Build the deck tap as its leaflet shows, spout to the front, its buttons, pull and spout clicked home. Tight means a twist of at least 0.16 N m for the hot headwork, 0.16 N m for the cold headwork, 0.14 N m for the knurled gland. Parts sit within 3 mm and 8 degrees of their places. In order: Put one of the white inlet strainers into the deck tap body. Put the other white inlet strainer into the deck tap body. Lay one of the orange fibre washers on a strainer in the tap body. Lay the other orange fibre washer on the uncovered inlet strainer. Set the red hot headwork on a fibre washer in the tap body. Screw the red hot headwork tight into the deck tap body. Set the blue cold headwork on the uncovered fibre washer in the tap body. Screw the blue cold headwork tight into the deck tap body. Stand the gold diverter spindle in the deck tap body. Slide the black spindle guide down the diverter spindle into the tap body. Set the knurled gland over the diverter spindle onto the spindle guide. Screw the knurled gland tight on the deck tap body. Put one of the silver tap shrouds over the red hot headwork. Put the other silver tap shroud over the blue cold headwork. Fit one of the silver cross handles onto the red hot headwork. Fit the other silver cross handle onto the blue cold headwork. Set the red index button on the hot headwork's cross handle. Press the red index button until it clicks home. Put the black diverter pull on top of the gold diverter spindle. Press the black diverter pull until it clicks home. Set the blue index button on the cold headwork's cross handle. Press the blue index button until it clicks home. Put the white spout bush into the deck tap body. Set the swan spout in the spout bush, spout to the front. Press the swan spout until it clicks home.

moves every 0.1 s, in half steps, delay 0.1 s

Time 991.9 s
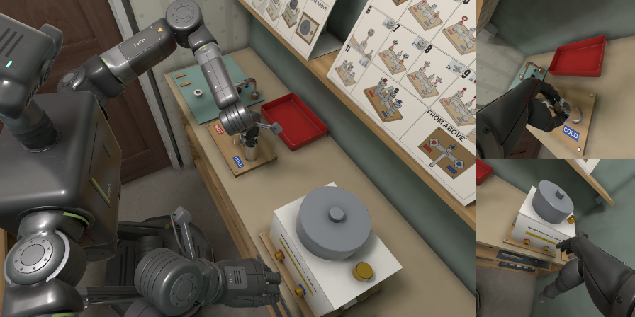C555 R500653280499600500599500517096t515488623i521606624m504606625r487607622l472604602e444627207 L509682396500600500470500405030t515476624i524432626m507430625r490457556l478458551e464606435

L499498502i500494500r500500503l500500503
Lr500501504l500501504
Lm499500500r500501503l501503504
Lr500503504l501502504
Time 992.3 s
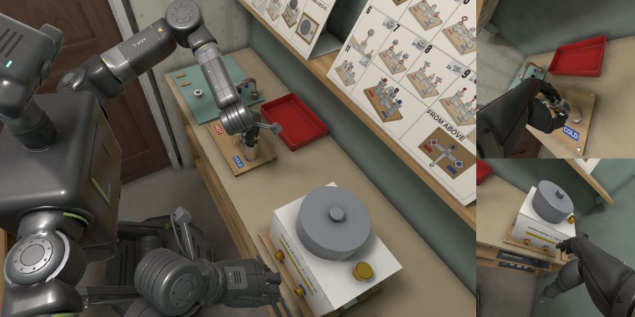C555 R500653280499600500599500517096t515488623i521606624m504606625r487607622l472604602e444627207 L509682396500600500470500405038t515479624i524427626m507426625r490458560l478459555e464606435

Lr500502504l501501504
Lr500502503
Lm501500500r500500502
L499488502r500500502
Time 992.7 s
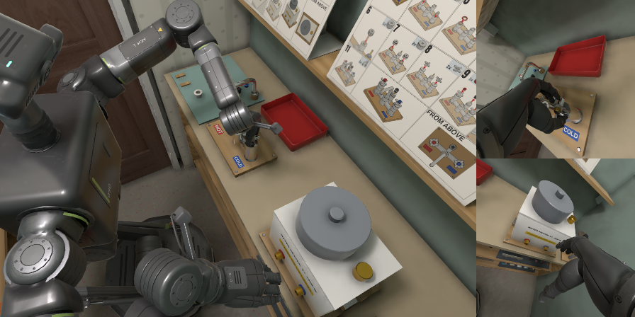C555 R500653280499600500599500517096t515488623i521606624m504606625r487607622l472604602e444627207 L509682396500600500470500405038t515480624i524427626m506427625r490461564l479461559e464606435

L499470502e492476500
L494452514t500495500i500505500m500505500
L488442537500504500500i500503499m500502499r500499500
L482446566500508500500t500499500i500503500m500501500r500499501
